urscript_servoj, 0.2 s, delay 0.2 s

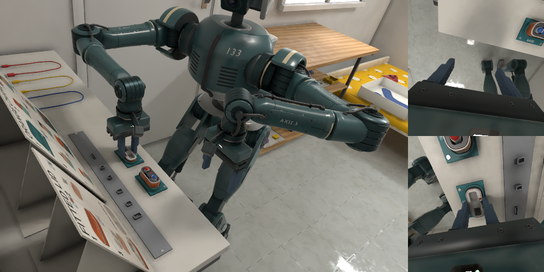R joints 87 24 -91 99 -92 88 1, 434 -50 807, -1 1 -100, 97 -26 -1, 29. L joints 104 58 -95 115 99 -93 41, 409 241 892, 0 0 -100, -26 -97 0, 88. Torso joints 265. Base. Camera 959 471 1429, -72 -38 -58, -57 80 17
servoj([1.5221, 0.4174, -1.5899, 1.7353, -1.6131, 1.5347, 0.0099]) # right
rq_move(188) # right
servoj([1.8121, 1.0093, -1.6630, 1.9999, 1.7321, -1.6178, 0.7239]) # left
rq_move(51) # left
set_torso([0.265])
set_base([0.000, 0.000, 0.0000])

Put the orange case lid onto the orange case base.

servoj([1.5835, 0.4235, -1.5275, 1.7558, -1.5418, 1.5859, 0.0241]) # right
rq_move(255) # right
servoj([1.7849, 1.0325, -1.6303, 1.9740, 1.8013, -1.5653, 0.6902]) # left
